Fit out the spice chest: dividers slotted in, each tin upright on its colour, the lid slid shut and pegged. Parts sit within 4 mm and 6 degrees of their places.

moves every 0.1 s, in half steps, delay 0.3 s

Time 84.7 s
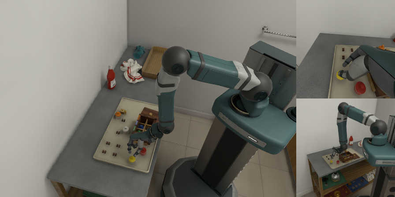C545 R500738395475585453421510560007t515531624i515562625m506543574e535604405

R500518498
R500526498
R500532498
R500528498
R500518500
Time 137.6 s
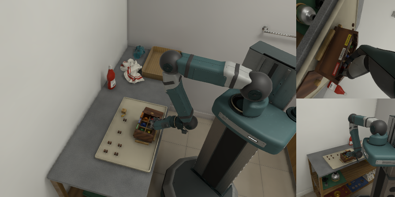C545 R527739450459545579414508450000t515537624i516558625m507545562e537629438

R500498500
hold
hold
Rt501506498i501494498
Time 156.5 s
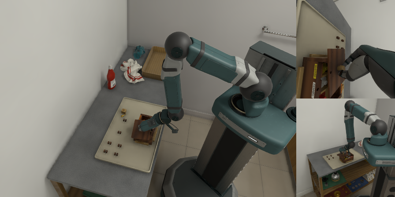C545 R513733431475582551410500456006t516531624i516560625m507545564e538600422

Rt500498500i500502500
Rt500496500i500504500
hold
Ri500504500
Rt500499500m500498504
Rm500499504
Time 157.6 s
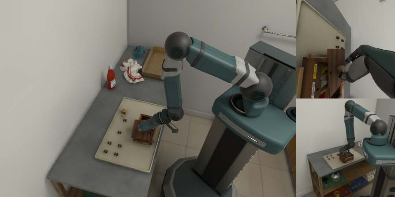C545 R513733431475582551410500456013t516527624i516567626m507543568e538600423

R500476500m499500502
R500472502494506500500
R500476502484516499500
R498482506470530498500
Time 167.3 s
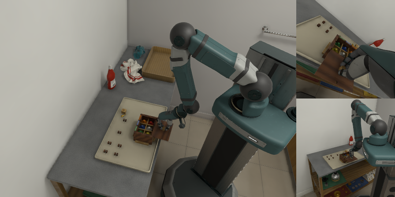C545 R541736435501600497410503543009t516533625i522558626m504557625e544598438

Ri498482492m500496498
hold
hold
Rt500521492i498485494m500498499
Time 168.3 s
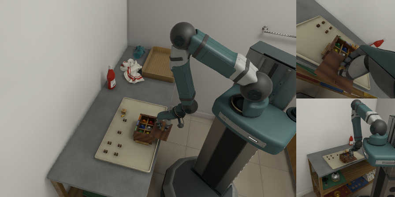C545 R540736435501600497410503543010t517532625i521558626m504556625e544598438

R502500502i499492497
R502498504
R502500504t500512497
R502500504502500500500
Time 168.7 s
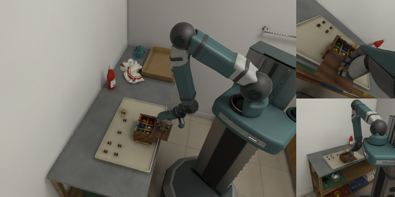C545 R541736435501600497409502542011t516532625i521558626m505557625e544598438

R502500504
hold
R502500502
R502500502502498500500
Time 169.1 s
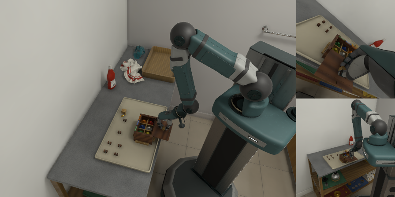C545 R541736435501600498409502542011t516531625i522558625m504558625e544598439

R502500504
R502500504
R502500502
R502500502
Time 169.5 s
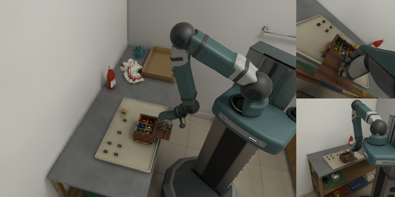C545 R542736436501600498409502542011t515531625i522557625m504558625e544599439

R502500502500500498500t502512496
hold
hold
hold
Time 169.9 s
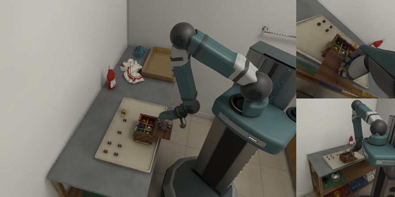C545 R542736436501600499409502541011t515531625i522557625m504558625e544599439

R498498500
hold
R498498498500498500500
hold
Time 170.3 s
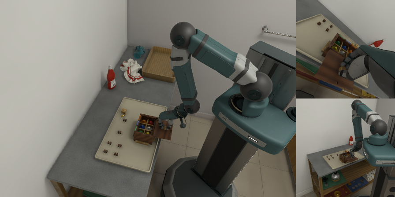C545 R543736436502600499409503541011t515532624i522557625m504558625e544599440

R498498500
R498500502
R498500502
hold
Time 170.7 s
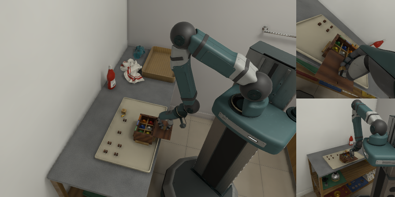C545 R542736436502600499409503541011t515532624i522558625m504558625e544598439

hold
Rt503511497
hold
R498500500
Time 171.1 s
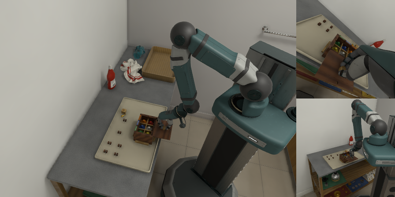C545 R542736436502600499409503541011t515532624i522558625m504559625e544598439

R496500500
R494500502
R492500501
R492500501
R492500501
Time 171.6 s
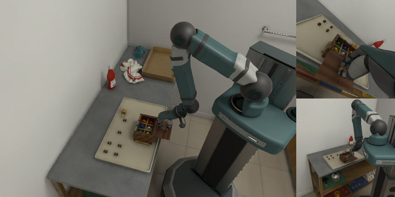C545 R542736436502600499409503541011t515532624i522558625m504559625e544598439

R492500501500498500500
R492500501
R494500502
R496500502
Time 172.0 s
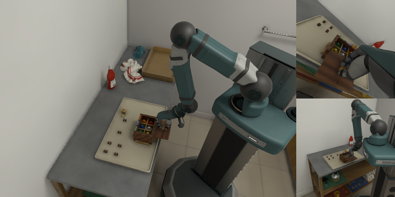C545 R540736436502600499409503541011t515532624i522558625m504559625e544598438

hold
hold
hold
R496500502t504517495i498489496m500497499
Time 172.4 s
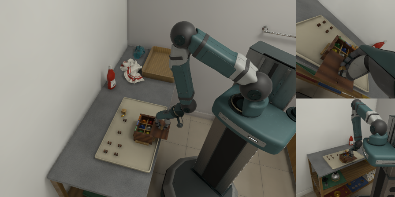C545 R539736436502600499408503540011t515532624i522558625m504558625e544597438

R490500503t504523492i498485494m500495498
R482500505
R475498506
R469498508
R465500510500500502500
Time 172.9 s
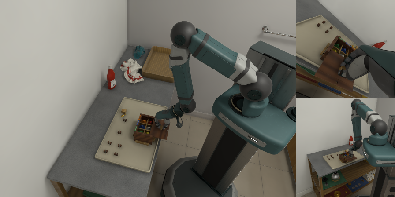C545 R538736436502600499408503540010t516532624i521558625m504558625e544597438

R459500511
R453500513
R455500513498500500500
R461500511
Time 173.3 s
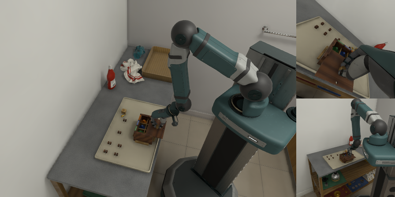C545 R532736438502600498408502539010t516533624i521558625m504558625e544596437

R471498508
R481498507500502502500
R488500505
R492500503
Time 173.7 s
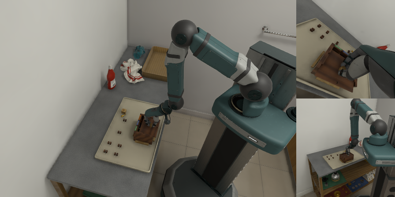C545 R523736440502600497408503539010t516533624i521558625m504557625e544595436

R494500504500500500500
R496500504
hold
hold
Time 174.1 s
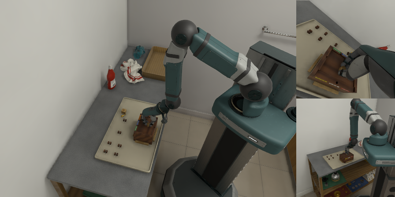C545 R520736441501600497408502540010t516533624i521558625m504558625e544595435

R500500500
hold
hold
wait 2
R500500500
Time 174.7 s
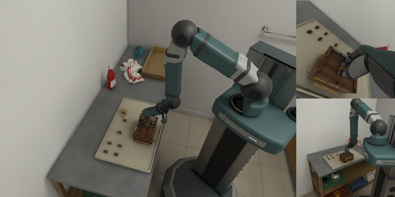C545 R519736441501600497408502540010t516533624i520558625m504558625e544595435

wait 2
Rt502516495i500489496m500497499
R498500502t501505499i500497499m500499500
R496500504t500499500i500501500m500501500
Rt500497500i499504500m500504500
Rt500496500i499507500m500507500
Rt500496499i500508500m500507500
Rm500505500
Ri501502500
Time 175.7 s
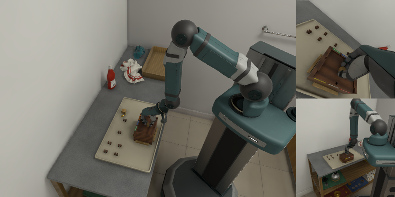C545 R519736441501600497408502540016t515528625i520560625m504560625e544595436

Rt500501500
hold
hold
Rt500501500
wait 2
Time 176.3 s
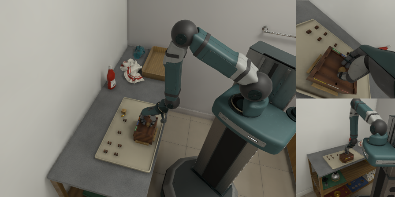C545 R519736441501600497408502540024t515527624i521566625m504566625e544595436

R500482500
R500466500
R502460500
R502462500
R500476500
hold
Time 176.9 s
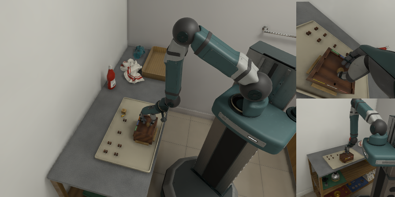C545 R519732441501600497408502540024t515527624i521566625m504566625e546591435

hold
Ri500501500
Rt500496501i500506501m500497498
Rt499484502i498519502m501485486
Rt500472501i496529501m502477467
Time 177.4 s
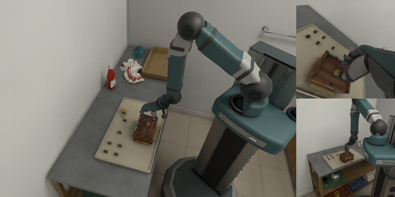C545 R519727441501600497408502540024t515527624i521566625m504566625e548586434

Rt500468498i495530498m502483461
Rt501474497i496523496m501493465
Rm501499480
hold
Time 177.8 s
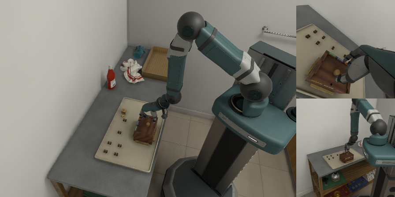C545 R519727441501600497408502540044t515508626i519589628m505547603e548586434

Rm500500496
Rt499510501i499495501
R494500504t499511501i499488501m500500499
R485502511500504502500t500515501i500489501
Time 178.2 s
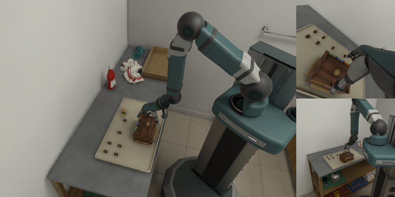C545 R519727441501600497408502540072t516488623i516606624m506543575e548586434

R474506522498508502500t500512500i500486500
R461508533496512502500t500512500i500487500
R451512543496514504500t500513500i500486500
R442512548496516506500t500513500i500487500
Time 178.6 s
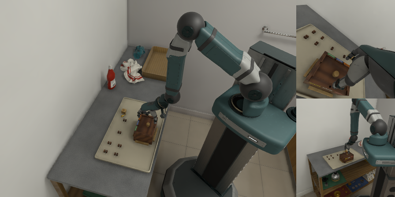C545 R517728443500600497409501541053t515501624i515594625m506544574e548587434

R438514552494516506500t500511500i500487500
R438514554494516506500t500509500i500488500
R438514554494516506500t500508500i500489500
R438514554494516506500t500509500i500496500
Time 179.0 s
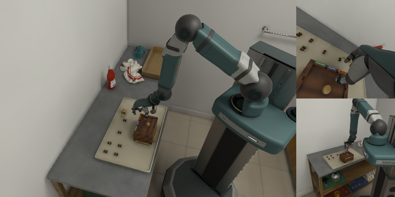C545 R506730451497600493414501550030t515516625i515578625m506544574e547590438

R440514554496514506500t500505500i500496500
R442514550496514506500t500504500i500497500
R451512543496512506500t500501500i500498500
R461516535498510506500t501508498i501492498m500500499
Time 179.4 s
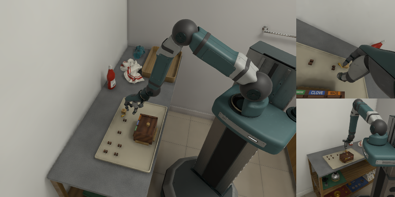C545 R492734462493599488420501560015t515526625i515567625m506543574e546597442

R476536524498506504500t500504499i500497499m499500500
R487556513t501511497i501490497m500500498
R494558506t500501500i500500501m500500501
R500544502t501508498i501493498m500500498
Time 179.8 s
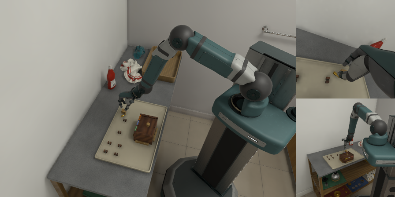C545 R482737470488598486425500566007t515530624i516562624m506543574e544604445

R502524500t499494502i499506502m500500501
Rm500500501
hold
hold
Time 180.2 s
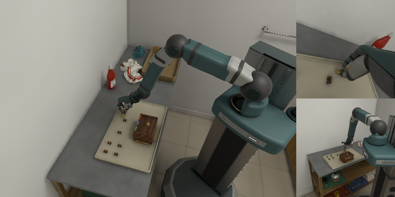C545 R481748471488598486425501567000t516537622i516557623m506543573e542615446

R500502500
R500506500
R500510500
R500514500
R500516500
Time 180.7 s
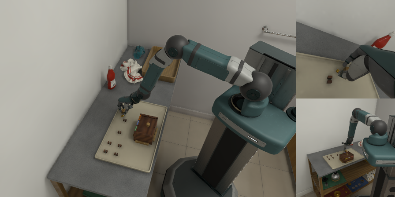C545 R481748471488598486425500567008t515530625i515563625m506543574e542616446

R500516500
R500512502
R500512500
R500512500
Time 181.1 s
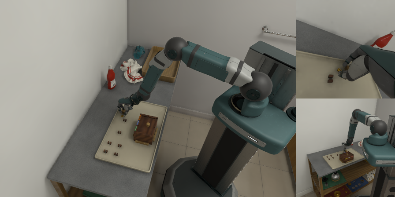C545 R481751471488598486425500567008t515530625i515563625m506543574e542619446

R500510500
R500508500
hold
R500502500
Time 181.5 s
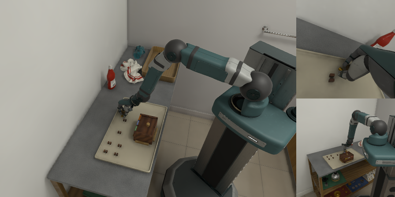C545 R481754471488598486425500567008t515530625i515563625m506543574e541621447

hold
hold
Rt500506500i500496500
R502500500
Rt500506500i500495500
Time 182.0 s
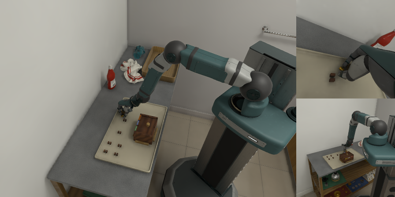C545 R481755471488598486425500567008t515530625i515563625m506543574e541622447

Rt500506500i500495500
Rt500505500i501495500
R500502500t500502499i500499499
Rt501505498i501495498m500500499
